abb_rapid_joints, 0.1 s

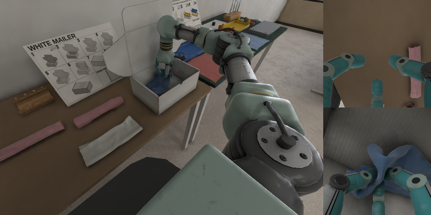R joints 89 58 -89 66 122 -105 -50, 557 -498 84, 5 0 -100, -3 100 0, 7, tips 0 -8 146, 10 8 147, -10 9 147. L joints 105 54 -91 109 -131 120 33, 495 311 200, 17 10 -98, 92 33 20, 40, tips 0 28 147, 25 -14 146, -25 -14 147. Torso joints 305. Base. Head -42 48. Camera 85 -53 538, 49 -45 -75, -67 -74 0
T_ROB_R: MoveAbsJ [88.6,57.7,-88.9,66.4,121.5,-104.6,-49.9], vmax, fine, tool0;
T_ROB_R: g_MoveTo 7.0;
T_ROB_R: Set_thumb [0.0,-8.0,146.2];
T_ROB_R: Set_index [10.0,8.3,147.1];
T_ROB_R: Set_middle [-10.0,8.9,147.3];
T_ROB_L: MoveAbsJ [104.6,54.5,-90.6,109.0,-130.7,119.6,32.9], vmax, fine, tool0;
T_ROB_L: g_MoveTo 40.3;
T_ROB_L: Set_thumb [0.0,27.9,146.8];
T_ROB_L: Set_index [24.5,-13.8,146.1];
T_ROB_L: Set_middle [-24.6,-14.0,146.9];
Set_torso [305.3];
Set_base [0.0,0.0,0.0];
Set_head [-41.9,48.1];

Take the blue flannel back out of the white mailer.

T_ROB_R: MoveAbsJ [92.3,58.5,-89.2,69.8,124.5,-108.7,-44.8], vmax, fine, tool0;
T_ROB_R: g_MoveTo 0.0;
T_ROB_R: Set_thumb [0.0,-0.6,142.7];
T_ROB_R: Set_index [9.9,5.4,146.3];
T_ROB_R: Set_middle [-9.9,5.4,146.3];
T_ROB_L: g_MoveTo 40.5;
T_ROB_L: Set_thumb [0.0,28.3,147.1];
T_ROB_L: Set_index [24.7,-14.1,146.2];
T_ROB_L: Set_middle [-24.7,-14.7,146.1];
